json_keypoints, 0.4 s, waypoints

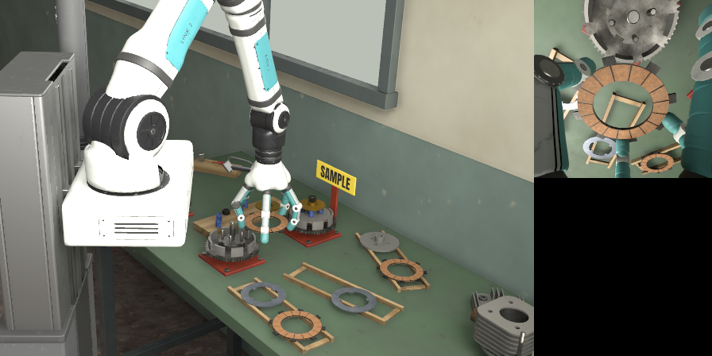R 329 324 130, 1 -1 -100, 98 22 1, 99, tips 0 -58 147, 103 -33 137, 34 46 147, -34 46 147, -104 -34 136. Base. Camera 229 -1237 904, 6 92 -39, 100 -5 4
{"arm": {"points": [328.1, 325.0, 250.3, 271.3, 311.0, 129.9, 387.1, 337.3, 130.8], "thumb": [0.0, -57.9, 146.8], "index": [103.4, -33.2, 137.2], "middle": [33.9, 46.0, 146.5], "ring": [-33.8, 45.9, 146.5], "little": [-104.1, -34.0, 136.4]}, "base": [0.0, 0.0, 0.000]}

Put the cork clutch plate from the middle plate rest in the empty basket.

{"arm": {"points": [261.9, 360.3, 248.1, 211.6, 348.3, 128.0, 312.9, 371.3, 128.2], "thumb": [0.0, -55.9, 146.7], "index": [103.3, -33.1, 137.3], "middle": [32.1, 44.3, 146.4], "ring": [-32.0, 44.2, 146.4], "little": [-102.7, -33.9, 136.8]}, "base": [-0.2, 0.0, 0.000]}
